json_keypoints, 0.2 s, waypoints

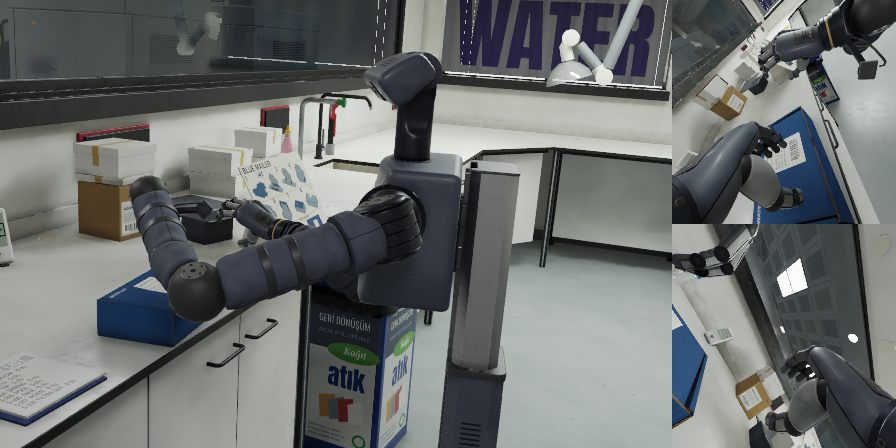R 469 -199 180, 65 -61 -45, 63 10 77, 60, tips 15 9 124, 21 84 125, 4 84 125, -12 85 121, -27 87 109. L 524 30 143, 3 -11 -99, -10 99 -11, 64, tips 15 -8 125, 21 -87 126, 4 -87 126, -12 -85 122, -27 -89 109. Base. Camera -36 1468 622, 15 -96 -23, -98 -17 6
{"right": {"points": [391.0, -126.1, 234.6, 443.8, -203.5, 149.7, 494.3, -195.1, 210.9], "thumb": [14.9, 9.2, 124.3], "index": [21.1, 83.7, 124.9], "middle": [3.9, 84.4, 125.1], "ring": [-12.5, 84.9, 121.4], "little": [-27.4, 86.5, 109.1]}, "left": {"points": [520.6, 43.3, 262.3, 519.9, 72.2, 138.4, 528.0, -11.3, 147.7], "thumb": [15.5, -7.6, 124.8], "index": [20.6, -86.9, 125.6], "middle": [4.2, -87.1, 125.5], "ring": [-12.2, -84.8, 121.8], "little": [-27.2, -89.2, 108.9]}, "base": [0.0, 0.0, 0.000]}

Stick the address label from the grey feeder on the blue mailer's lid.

{"right": {"points": [390.4, -125.3, 234.5, 443.2, -202.7, 149.7, 493.5, -194.4, 210.7], "thumb": [15.0, 9.3, 124.3], "index": [21.0, 83.9, 124.9], "middle": [4.0, 83.9, 125.0], "ring": [-12.5, 85.1, 121.4], "little": [-27.2, 86.8, 109.6]}, "left": {"points": [515.3, 167.0, 284.0, 510.3, 182.1, 156.9, 542.5, 101.2, 177.6], "thumb": [14.7, -4.6, 124.6], "index": [20.6, -89.4, 125.4], "middle": [4.2, -89.8, 125.4], "ring": [-12.2, -89.9, 121.8], "little": [-27.2, -92.0, 108.6]}, "base": [0.0, 0.0, 0.001]}
